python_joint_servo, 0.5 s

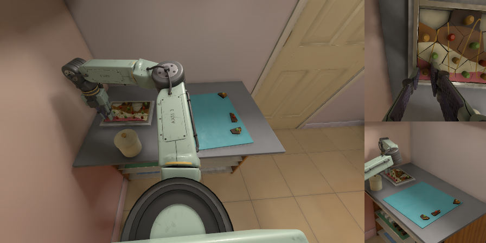R joints 5 103 -97 81 -77 85 73, 707 345 44, 0 0 -100, 2 -100 0, 23. Torso joints 498. Base. Camera 232 -5 541, 63 -4 -77, -7 -100 0
arm.servo_j([0.081, 1.790, -1.689, 1.410, -1.336, 1.489, 1.282])
arm.gripper.move(0.023)
torso.move(0.498)
base.move(0.000, 0.000, 0.000)

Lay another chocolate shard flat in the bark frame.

arm.servo_j([0.115, 1.825, -1.659, 1.430, -1.308, 1.519, 1.272])
arm.gripper.move(0.010)
